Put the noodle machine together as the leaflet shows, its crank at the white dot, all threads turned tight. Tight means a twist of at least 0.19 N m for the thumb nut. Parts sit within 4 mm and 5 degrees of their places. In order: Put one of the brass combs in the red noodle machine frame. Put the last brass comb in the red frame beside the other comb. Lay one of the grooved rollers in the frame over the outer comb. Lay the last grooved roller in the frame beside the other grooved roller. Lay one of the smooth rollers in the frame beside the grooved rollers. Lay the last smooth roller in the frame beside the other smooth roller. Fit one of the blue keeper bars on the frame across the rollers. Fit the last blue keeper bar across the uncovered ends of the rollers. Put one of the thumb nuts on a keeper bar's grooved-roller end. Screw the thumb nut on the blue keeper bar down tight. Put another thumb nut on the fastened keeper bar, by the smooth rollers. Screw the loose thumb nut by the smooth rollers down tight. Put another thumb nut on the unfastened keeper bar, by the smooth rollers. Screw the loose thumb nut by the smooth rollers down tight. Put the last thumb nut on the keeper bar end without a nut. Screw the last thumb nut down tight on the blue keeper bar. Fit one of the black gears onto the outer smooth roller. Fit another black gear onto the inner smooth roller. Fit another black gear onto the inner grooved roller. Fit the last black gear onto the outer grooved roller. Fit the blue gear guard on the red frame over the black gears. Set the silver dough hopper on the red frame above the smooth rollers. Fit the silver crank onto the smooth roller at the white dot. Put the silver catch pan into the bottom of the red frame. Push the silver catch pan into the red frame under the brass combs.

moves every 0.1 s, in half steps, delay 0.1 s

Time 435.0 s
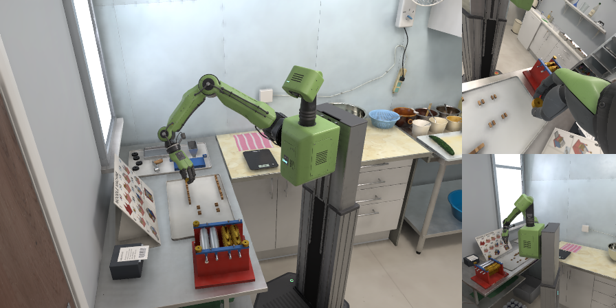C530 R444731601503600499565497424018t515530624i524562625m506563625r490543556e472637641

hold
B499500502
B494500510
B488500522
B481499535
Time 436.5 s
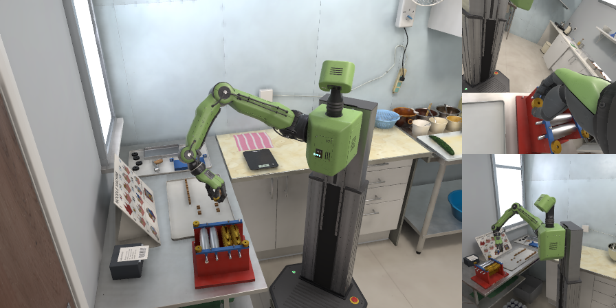C530 R483731561503600501594497466018t515530624i524562625m506563625r490543556e489637608

B468498556
B473498548
B479499538
B485499525
B492499514
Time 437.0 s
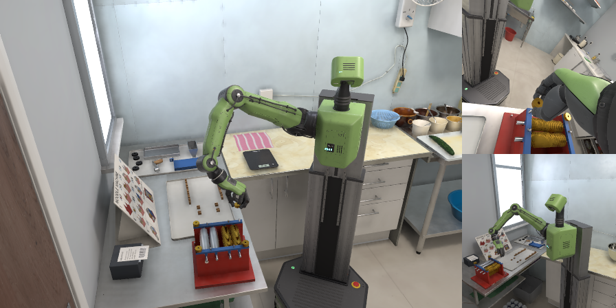C530 R502731552503600501599497483018t514530624i524562625m506563625r490543556e498637600

R497502500
hold
hold
R500498500
hold
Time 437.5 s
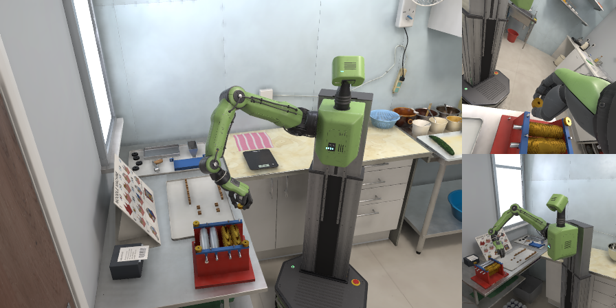C530 R503731551503600501599497485018t514530624i524562625m506563625r490543556e498637600

Rt502510497m501495498
hold
hold
R497510497500510503500 B500500500
R495520494500520506500
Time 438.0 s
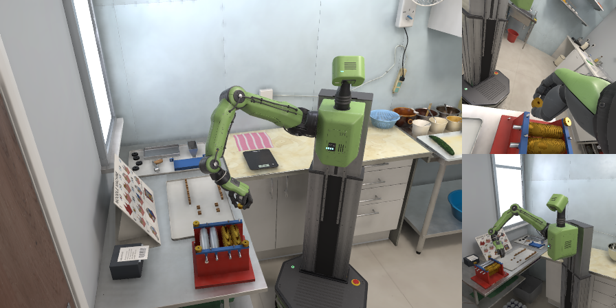C530 R503731551503600501599497484018t516530624i524562625m507563625r490543556e498637600

R493532493498526507500
R493538493498530507500
R496536496498530507500
R497528497498522504500
R500514500499512501500
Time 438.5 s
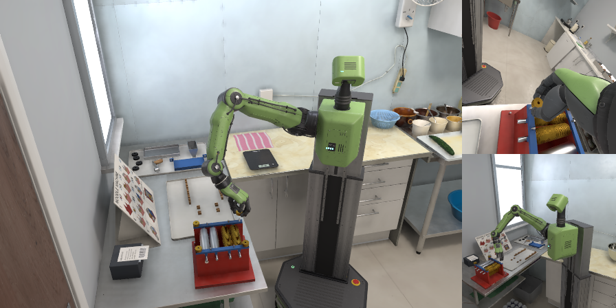C530 R501740550497600501592503460018t516530624i524562625m507563625r490543556e495641604

hold
hold
R503504497501506501500
R502508496501514501500
R501510499500514503500
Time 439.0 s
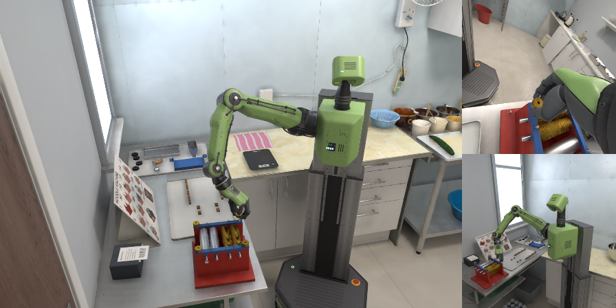C530 R501742550497600501589504454018t516530624i524562625m507563625r490543556e494641605

R500510500499512501500
R500512500500512500500
R501514499500510500500
R501512501500506500500m499497499
hold
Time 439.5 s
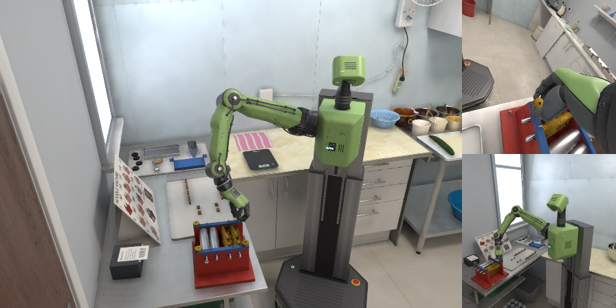C530 R501745549496600501583504445018t515529624i524562625m507562625r490543556e493643606

hold
R500498500
hold
hold
hold
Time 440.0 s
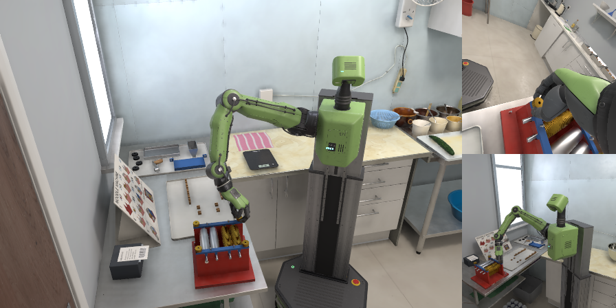C530 R501745549496600501583504444018t516530624i524562625m506563625r490543556e493643606

R499498499
hold
Rt500510498i498493498m500496499
hold
hold
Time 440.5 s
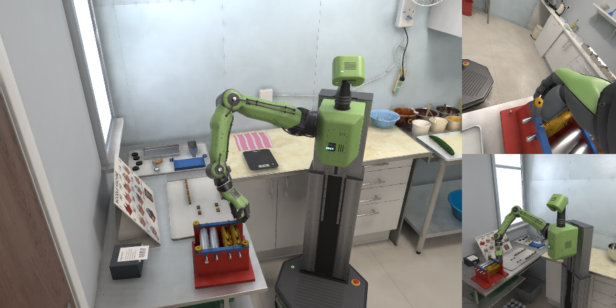C530 R501745549496600501583504444018t516530624i524563625m506563625r490543556e493643606

Rt500505499i500496499m500498499
Rt500500499i501500500m500500499
Rt500498500i500501500m500502500
Rt500497500i500503500m500503500
Rt500496500i500504500m500504500
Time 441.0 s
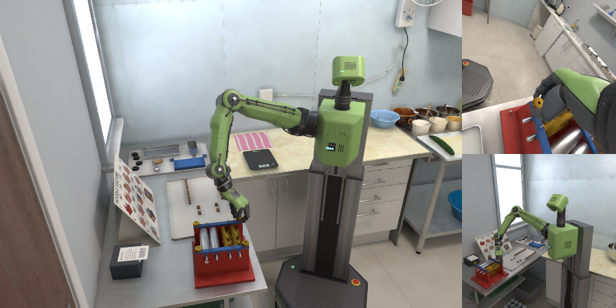C530 R501745549496600501583504444022t516528624i524565626m506565625r490543556e493643606

Rt500492500i500509500m500508500r500499502
Rt500488500i500514500m500513500r500498506
Rr500498508
Ri500506499r500498506
Rt499497500i499501500r500499504
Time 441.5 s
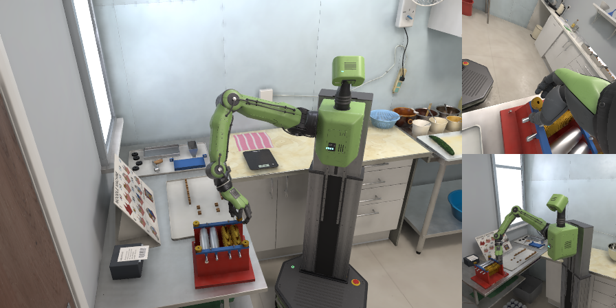C530 R501745549496600501583504444048t516516624i524579625m506578625r490540563e493643606

Rr500500503
hold
R504502499499500501500
R511504495497502506500
R517504489497502508500
